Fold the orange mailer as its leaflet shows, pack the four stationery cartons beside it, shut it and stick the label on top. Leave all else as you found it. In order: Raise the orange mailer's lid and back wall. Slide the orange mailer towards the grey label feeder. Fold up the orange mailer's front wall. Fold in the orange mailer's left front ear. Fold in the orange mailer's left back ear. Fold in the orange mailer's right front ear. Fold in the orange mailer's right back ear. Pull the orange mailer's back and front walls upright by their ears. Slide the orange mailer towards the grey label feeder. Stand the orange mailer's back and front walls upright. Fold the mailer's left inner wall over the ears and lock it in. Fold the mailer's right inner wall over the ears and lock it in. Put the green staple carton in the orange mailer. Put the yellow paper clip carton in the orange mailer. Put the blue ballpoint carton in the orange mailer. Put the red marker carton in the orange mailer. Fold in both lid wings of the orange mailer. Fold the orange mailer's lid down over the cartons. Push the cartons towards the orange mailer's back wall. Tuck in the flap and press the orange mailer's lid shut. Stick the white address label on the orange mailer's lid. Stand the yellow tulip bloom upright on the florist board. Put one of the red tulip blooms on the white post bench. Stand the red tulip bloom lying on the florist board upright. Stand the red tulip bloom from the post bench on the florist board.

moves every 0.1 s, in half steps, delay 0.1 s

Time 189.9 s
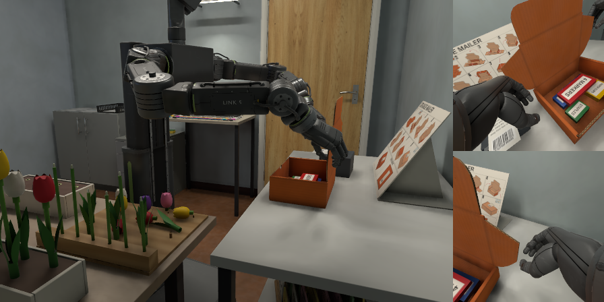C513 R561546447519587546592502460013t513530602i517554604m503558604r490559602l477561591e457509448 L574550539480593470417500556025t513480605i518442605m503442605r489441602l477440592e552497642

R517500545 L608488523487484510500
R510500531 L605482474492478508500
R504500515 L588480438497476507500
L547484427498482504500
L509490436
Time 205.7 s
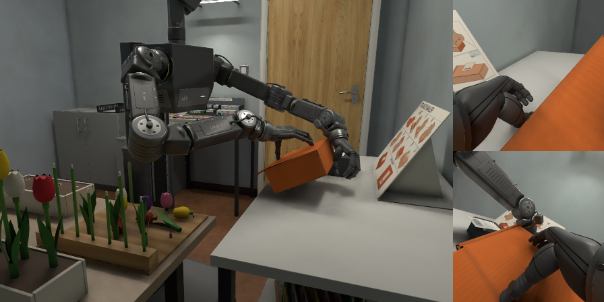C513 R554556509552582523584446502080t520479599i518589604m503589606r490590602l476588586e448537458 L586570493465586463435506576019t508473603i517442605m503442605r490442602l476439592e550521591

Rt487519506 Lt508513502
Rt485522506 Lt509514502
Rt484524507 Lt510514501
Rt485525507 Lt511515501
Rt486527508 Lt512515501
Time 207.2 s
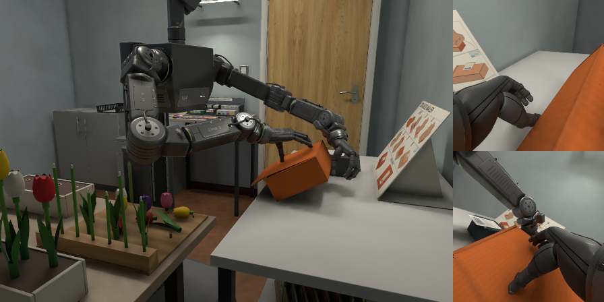C513 R553558509553582522584445502080t514492604i518589604m503589606r489590601l476588586e447538459 L586571492466586462434507575027t515481605i517442605m503442605r490442602l476439592e550521591

R495502502t500497499 Lt498498499
hold
Rt499498499
hold
Rt499499500 Lt500501500
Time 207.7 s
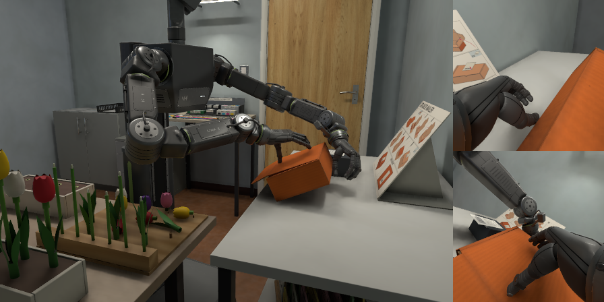C513 R552558510553582523584445502080t514489603i518589604m503589606r490590602l476588586e446539459 L587571492467586462434507575024t512478604i517442605m503442605r490442602l476439592e550521591

Rt498499500
hold
Lt500502500
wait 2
R500502500t498500500 L497498501
R502504501 L500502500t501502501
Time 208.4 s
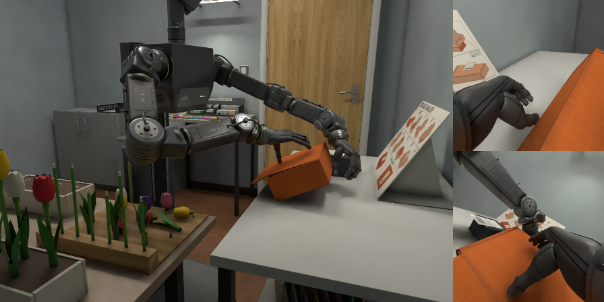C513 R552558510553582523584446502080t513488603i518589604m503589606r490590602l476588586e446538459 L587571492467586462434507575025t512479604i517442605m503442605r490442602l476439592e550521591

R507504499t498501500 L505506498
R510502498 L510508498
R513500495 L512506497
R513500495 L513502495
R516502494 L513498495
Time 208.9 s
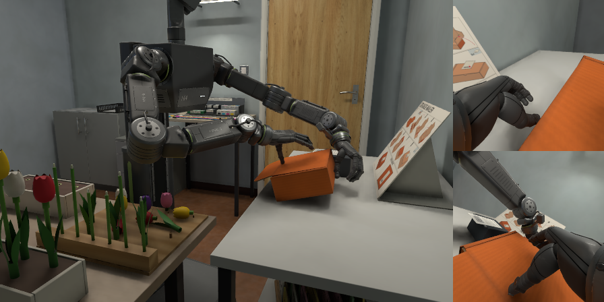C513 R554559509553582522584446502080t512491603i518589604m503589606r490590602l476588586e447538459 L588572492466586462434507575026t513481605i517442605m503442605r490442602l476439592e549522588

R518500495 L511496496t500500499
R518500495t500498500 L507494499t500499499
R520502494 L504494500
R518504495 L504494500
R516504494t498503501 L501494498
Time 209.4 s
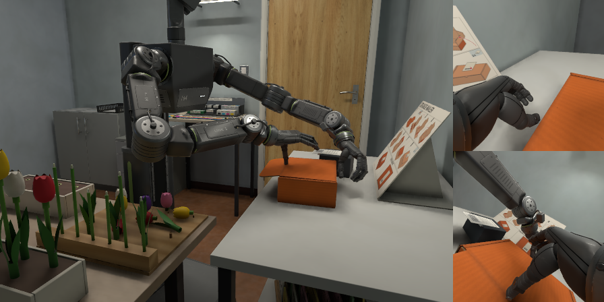C513 R558559507552582523584446502080t514486602i518589604m503589606r490590602l476588586e450537460 L591572491467586462434507575025t513480604i517442605m503442605r490442602l476439592e548521584

R513504495t497504501 L500492500
R511504496t497505502
Rt496506502 L499494502
R504504500t495508502 Lt500501501
Rt494509503 L499498502
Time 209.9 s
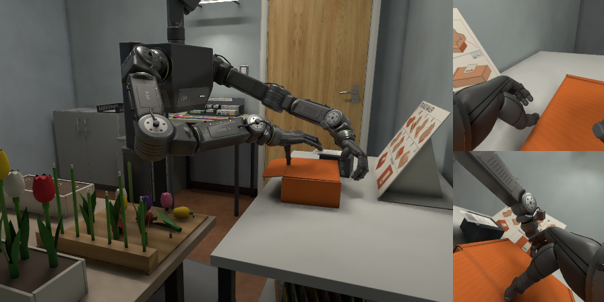C513 R560559506552583523584447502080t515485602i518589604m503589606r490590602l476588586e452536459 L591571490467586462434507575024t513479604i517442605m503442605r490442602l476439592e548520583

Rt494510503
Rt494510503
Rt494511503 Lt501502500
Rt493511503 Lt501503500
Rt493512503 L497496501
R502502501 L500486500
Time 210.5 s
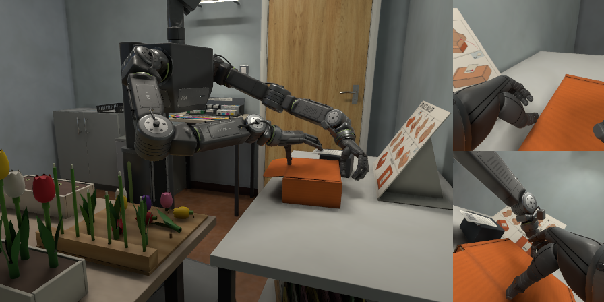C513 R560559506552583523585447502080t514487602i518589604m503589606r490590602l476588586e452536459 L592571490467586462434507575023t512477604i517442605m503442605r490442602l476439592e548520583

Rt493512503 L502472501503498499500t502505501
R499500502 L499460508511492500500t502505501
Rt495510502 L493456516518486499500t502505501
R497498503 L487470525516486498500t503506501
R497496503 L482486527t501502500
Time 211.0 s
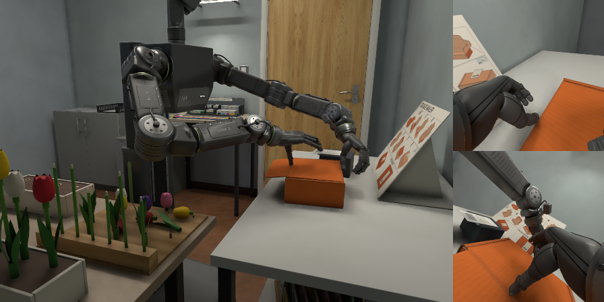C513 R560559506552582522584446502080t510493604i518589604m503589606r490590602l476588586e452537460 L592565491468588466431503572025t513480605i517442605m503442605r490442602l476439592e550516586

R494492504t500502500 L483502523504496500500t499498499e512488527
R494490504t503495499 L488510517e505498513
R489486504t505492499 L493514510t499498500
R485484504499498502500t504492499 L496516505
R469490515499492506500 L498514504
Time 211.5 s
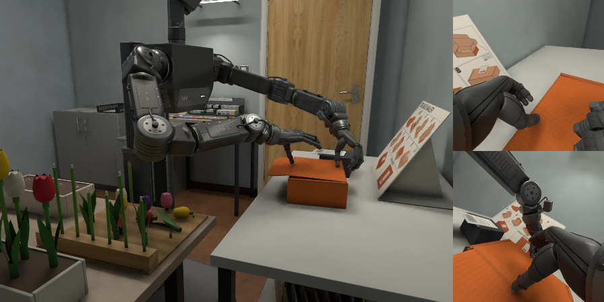C513 R560558507553582522584446502080t509496605i518589604m503589606r490590602l476588586e451537459 L589565495470590468428500570026t513480604i517442605m503442605r490442602l476439592e553514592

R454502526499484513500
R450510528498480514500
R456516525500478511500 Lt497501500
R470518519500478504500 Lt496502500
R479518513500478500500
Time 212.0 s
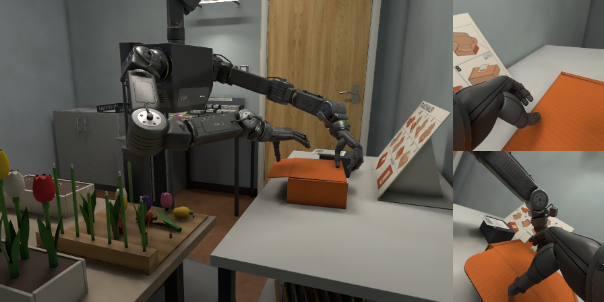C513 R551558511544586527587451512080t512490603i518589604m503589606r490590602l476588586e449532455 L590565496469590469428500570024t515479604i517442605m503442605r490442602l476439592e553514592

R485520509502478496500 Lt495502500
R488522508503476493500
R488522508506472487500 L496510500t494502501
R486520507507468479500
R484522506510466476500t500499500 Lt494502501
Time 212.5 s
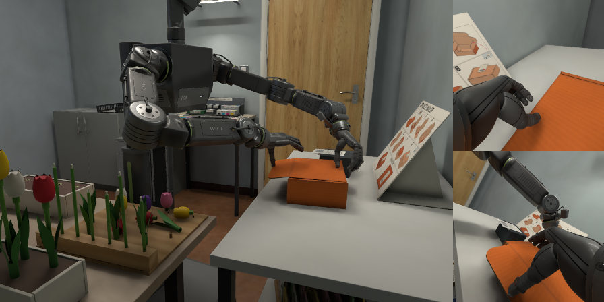C513 R547562514542584534582449525080t512490603i518589604m503589606r490590602l476588586e448527452 L589565496469590469428500570025t514479604i517442605m503442605r490442602l476439592e553514592

R485526504512464473500
R488532503513468475500
R489538500514474478500t500497499 Lt494503500
R491542500513484481500
R492540499511492485500 Lt494504500
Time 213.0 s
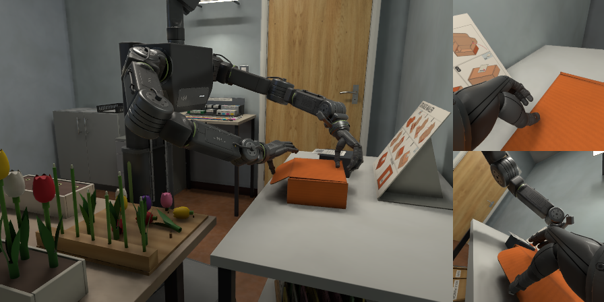C513 R544568515546571553562432539080t513492604i518589604m503589606r490590602l476588586e453520450 L589565496469590469428500570024t514478605i517442605m503442605r490442602l476439592e553514592

R496526500507498490500t499498499
Rt499500500 Lt493504500
Rt500501500
hold
hold
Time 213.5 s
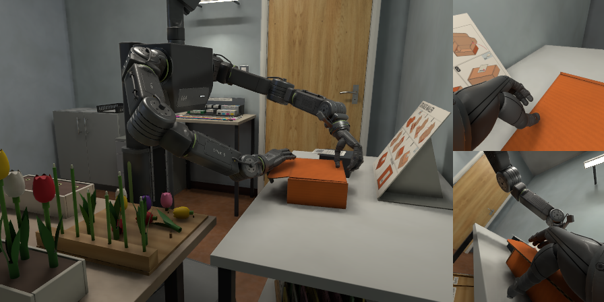C513 R543573515549565558555425537080t513489603i518589604m503589606r490590602l476588586e453525452 L589565496469590469428500570024t513479604i517442605m503442605r490442602l476439592e553514592

hold
hold
R501500503
Lt493504500
hold
hold
Lt492505501
hold
hold
hold
hold
hold
hold
Lt492506500
hold
hold
hold
Lt492506499
hold
hold
hold
hold
hold
hold
Lt491506501
hold
hold
hold
hold
hold
hold
hold
hold
Lt492507500
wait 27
Lt493506500
hold
hold
hold
hold
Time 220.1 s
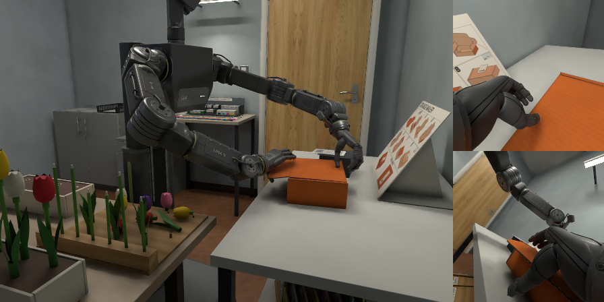C513 R543573515549565558555425537080t513489603i518589604m503589606r490590602l476588586e453525453 L589565495469590469428500570025t513479604i517442605m503442605r490442602l476439592e553514592

hold
hold
hold
hold
hold
hold
hold
hold
hold
hold
hold
hold
Lt494506500
hold
hold
hold
Lt494505501
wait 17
R487496501499500502500 L499506502
R475490502498502505500 L499502502
R477482503494506508500 L499496502
R486472502493510512500 L498492504
R497458503491518516500 L503488503
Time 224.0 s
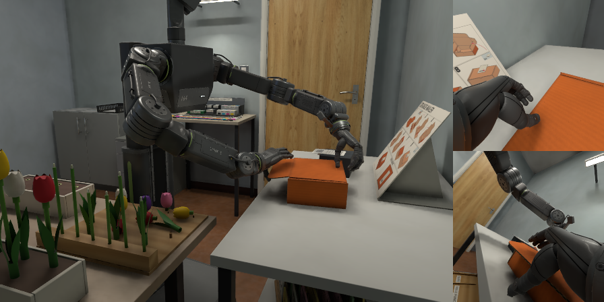C513 R541572515548567557557427537080t513489603i518589604m503589606r490590602l476588586e450524451 L589565495469590469428500570026t513480605i517442605m503442605r490442602l476439592e553514592

R503448503489522519500 L508488501t498502500
R507450503488524521500 L513494499500498500500t499500500
R509458500488524521500 L515500496500496500500t502498500
R519468495491524520500 L512506497t504496500
R531476490492522518500 L505510498
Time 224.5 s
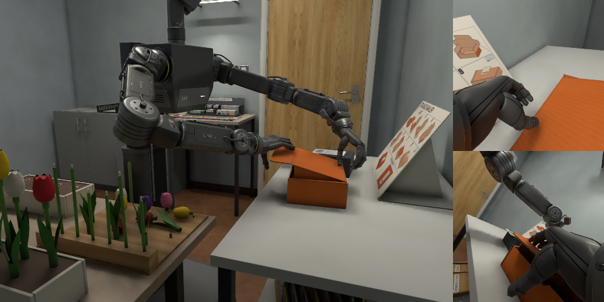C513 R541562515545578543573440532080t513489603i518589604m503589606r490590602l476588586e444525450 L592564495470590469428500569029t508483605i517442605m503442605r490442602l476439592e553513591

R546486485495522517500 L501512503
R552492486495518515500e547502512 L498514504
R540496489496512509500e538498508 Lt501499499
Re523496503
R510500498t497501501 Lt500505501
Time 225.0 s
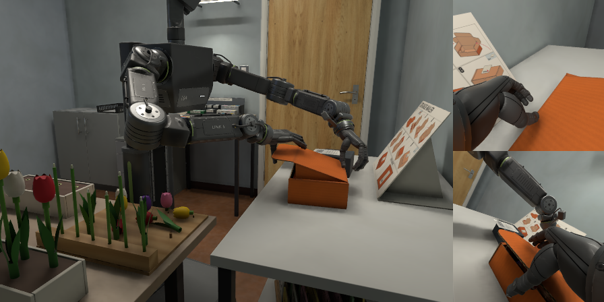C513 R550559512540585533584451523080t515489603i518589604m503589606r490590602l476588586e449528453 L593565495470590468427500568021t513475604i517442605m503442605r490442602l476439592e552514589

Lt500508502
R504502500500500500500 Lt500510503
Rt497505502 Lt500512503
Rt497506502 Lt500514503
R504502502t496507502 Lt500516503
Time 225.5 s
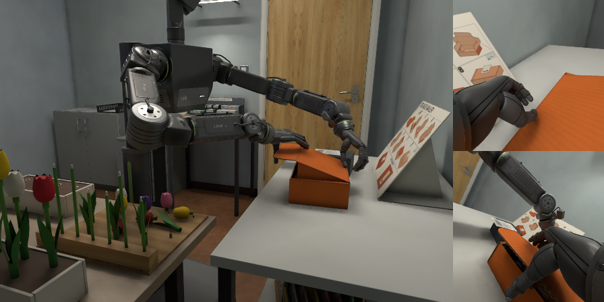C513 R551559512541586532585452522080t514486602i518589604m503589606r490590602l476588586e450528453 L593565495470590468427500568017t513472602i517442605m503442605r490442602l476439592e552514589

R510510502501496498500 Lt500517503
R518518504502492495500t496507502 L494510499t500519503
R517522505502486490500 Lt500520503
R512524507504482486500t496507502 Lt500522503
R502524510506472481500t495509502 Lt500524503
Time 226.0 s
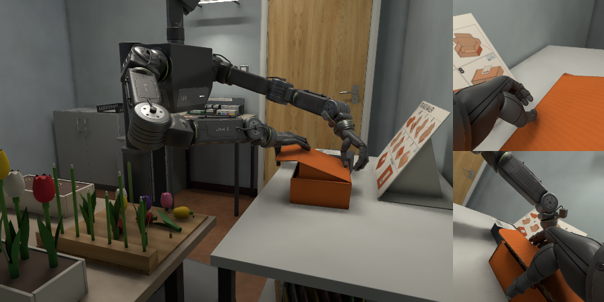C513 R552561512542584534583449524080t515486602i517590604m503590605r490590602l476588586e451528454 L593565495471590468427500568017t512471602i517442605m503442605r490442602l476439592e552514589

R495526511510464476500t494510502 Lt501526503
R492526508511462474500 Lt501527503
R491528500512464477500t494508502 Lt501528502
R492530499511472481500m501498500 Lt500528501
R495530496509480484500t493506501m500499500 Lt498527500
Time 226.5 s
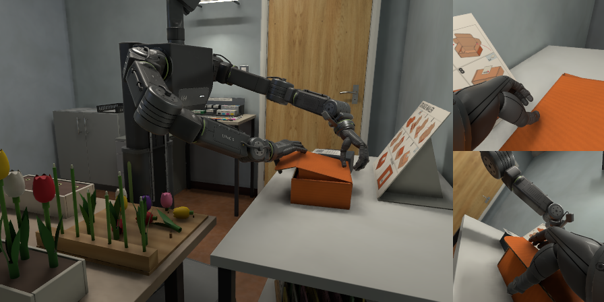C513 R551566514547574549566434536080t514491603i517589604m503590605r490590602l476588586e458518451 L593565495471590468427500568021t515476604i517442605m503442605r490442602l476439592e552514589

R499530497507488488500
R501528498506492492500 Lt495520500
R500520500t496503500 Lt494512499
Rt497502500 Lt494505500
Rt498500499 Lt493500500
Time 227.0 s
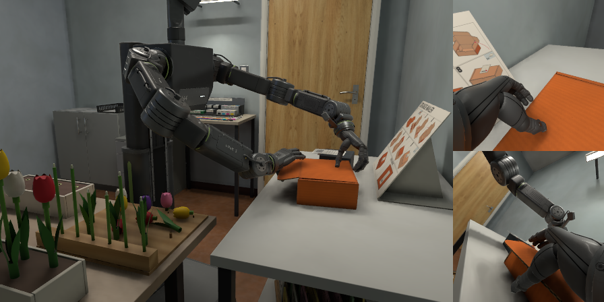C513 R550572514548567557557427537080t510495604i517589604m503589605r490590602l476588586e462520453 L593565494470590468427499568041t516496605i517442605m503442605r490442602l476439592e552514589

Rt499499499 Lt493497500
Rt500499499 Lt492494500
Rt502499499 Lt492491499
Lt492489499
Rt502499500 Lt491486499
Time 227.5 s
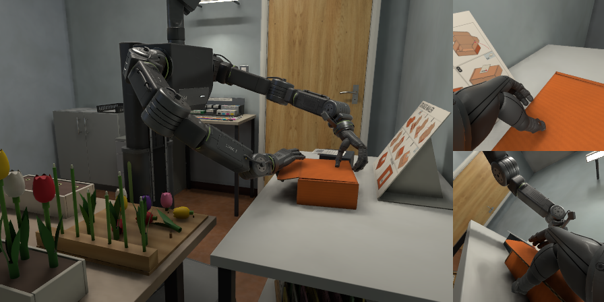C513 R550572514548567557557427538080t510495603i517589604m503589605r490590602l476588586e462520453 L592565495469590469427499568039t515494606i517442605m503442605r490442602l476439592e552514589

Rt502496501 Lt491484498
Rt502496501 Lt491482498
Rt501497500 Lt494494498i500501500m500501500
Rt501499500 Lt499492498i500504499m500502499
Li500510499m500509499r500512500l500513500
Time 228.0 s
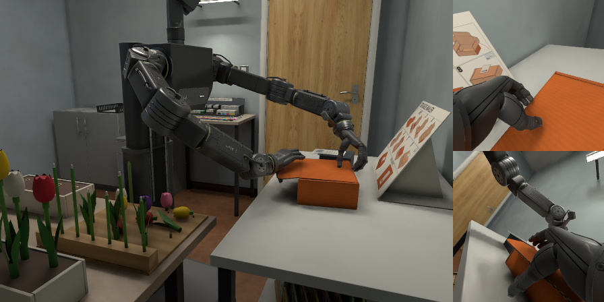C513 R550572514548567557557427538080t512489603i517589604m503589605r490590602l476588586e462520453 L592565495470590469427499568032t513487605i517442605m503442605r490442602l476439592e552514589

R491498500 Lt500493499
R473496501
R464488502498500504500
R471478502495502507500 Lt498496500
R488462503493510512500 Li500501500m501505499r500502499
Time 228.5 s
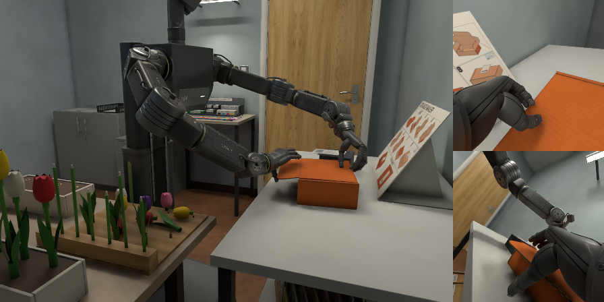C513 R546571514547568556558428538080t513490603i517589604m503589605r490590602l476588586e459519452 L593566495470590468427500568022t515483604i517452604m503446606r489452603l476452592e552514589

R501446503489520519500 Lt498499500i500499500
R510438502487526525500 Lt498500500m501504499
R515444500487528525500 Lt497502500i500498501m500504499r500501500
R527458494488526521500 Li500498501
R546474485492524518500 Lt497503500
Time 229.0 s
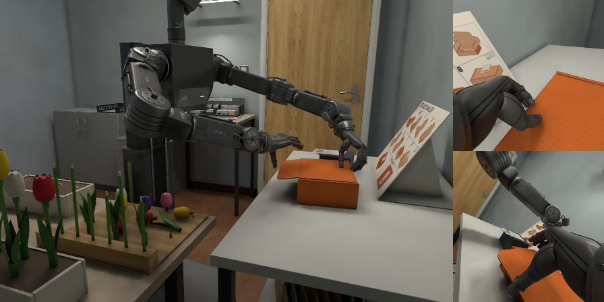C513 R548561514544579543574441533080t513490603i517589604m503589605r490590602l476588586e451519449 L593566495470590468427500568022t516483604i517450605m503446606r489453602l476452592e552514589

R553488484494520515500 Lt497503500i500499500m500503499
R544504489496512509500 Lt497503500
R527514492 L492504503
R517520496499502502500 L484500506t497503500i500499500
R512518499499500502500 L481494509
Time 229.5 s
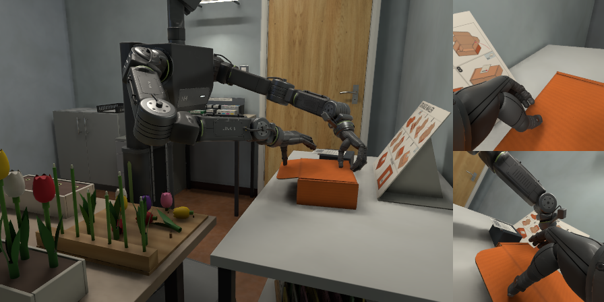C513 R556560510541584535582449527080t513490603i517589604m503589605r490590602l476588586e455525453 L593566495470590468427500568024t516484604i517449605m503447606r489453602l476452592e552514589

L483488510
R502504501 L489482506
L495482502
Rt497502501 L504486500t500493500i500493500m501495499r500491500l500488500
L516490498t500493501m501494499r501491499
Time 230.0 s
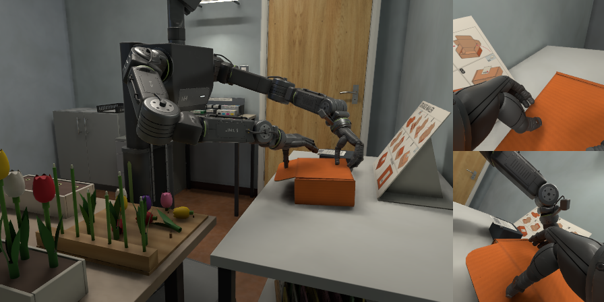C513 R558562510540585535582450527080t514489603i517589604m503589605r490590602l476588586e456525453 L591563496470590468427500568026t513487604i517448605m503447605r489453602l476452592e553513593

Rt497501500 L516496498m500494500r501494499
Lm500498500r500494500
hold
L499498502m500501500
L499498502r500499500
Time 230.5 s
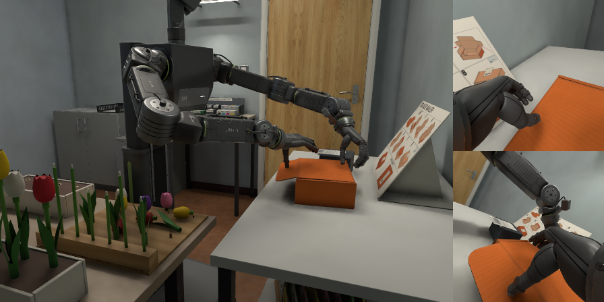C513 R558562510540585535583450527080t513490603i517589604m503589605r490590602l476588586e457524453 L593562495470590468427500568026t513480605i518442605m504441605r490442602l476440592e553513590

Rt498500500
R499498502500500500500
hold
Rt497500500
R497500501
Rt497500500
hold
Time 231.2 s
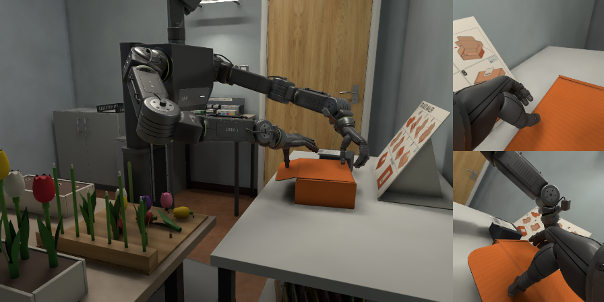C513 R558562510539585535583451527080t512490603i517589604m503589605r490590602l476588586e457524453 L593562495470590468427500568026t513480605i518442605m504442605r490441602l476440592e553513590

R497502503
R497502503499500497500t498499499 L502500501
R496502505 L516502498500498500500
L534504493500496500500
Rt499498499 L534506493
Rt500497499 L521504496
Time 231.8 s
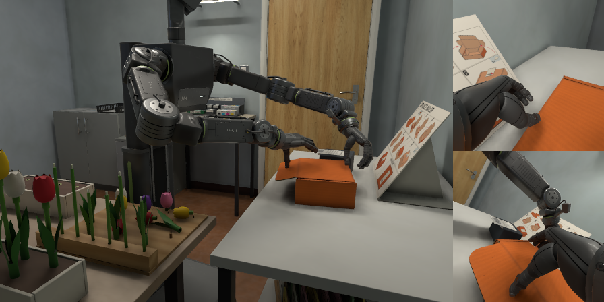C513 R557562510540585535582450527080t511491603i517589604m503589605r490590602l476588586e456525454 L597563494470590468426500567026t513480605i518442605m504442605r490441602l476440592e552513587

hold
Rt500497499 L499498502498498499500
Rt500497499
hold
Rt501497499 L497498503500500500500
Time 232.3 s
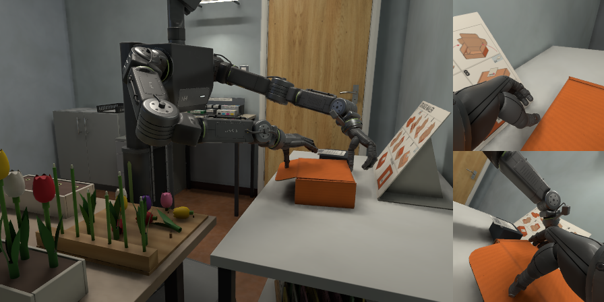C513 R557562510540585535582450527080t512490603i517589604m503589605r490590602l476588586e456525454 L599564494471590467425500567026t513480605i518442605m504442605r490441602l476440592e551513584

L496500505497500497500
L488500508493498490500
L483502510491498490500
L485506509
L491510505
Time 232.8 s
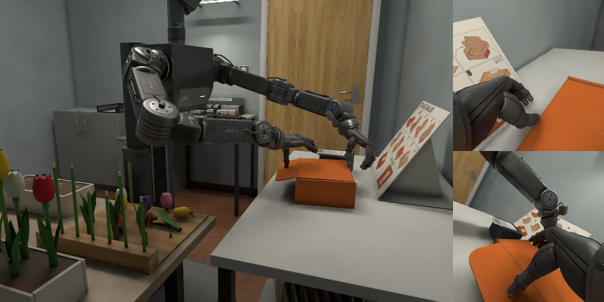C513 R557562510540585535582450527080t513489603i517589604m503589605r490590602l476588586e456525454 L598564494475590464425505566026t513480605i518442605m504442605r490441602l476440592e552514588

Rt500498499 L495512502498502499500
R494504504502494496500t500497498 L497510501
R484508511503486493500t500496498
R481514513505478489500
R480518511506476485500t501498499 Lt498500499
